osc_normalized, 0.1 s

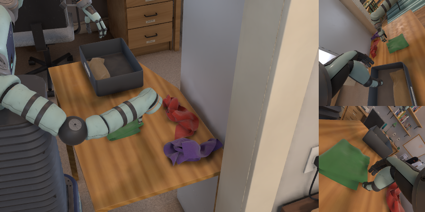R 529 -153 859, -5 9 -99, -3 100 9, 32, tips 13 17 104, 18 61 105, 3 62 105. L 410 179 1063, 0 0 -100, -70 71 0, 50, tips 12 -8 105, 18 -71 105, 3 -71 105. Base. Camera 367 -1332 1877, 16 76 -63, 98 -20 0

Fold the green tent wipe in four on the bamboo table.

[0.013, 0.030, -0.032, 0.019, -0.010, 0.087, 0.25, -0.002, 0.007, 0.002, 0.000, 0.000, 0.000, 0.000, 0.000, 0.000, 0.000, 0.000, 0.000, 0.000, 0.000, 0.000, -0.24, 0.000, 0.000, 0.000, 0.000, 0.000, 0.000, 0.000, 0.000, 0.000, 0.000, 0.000, 0.000]
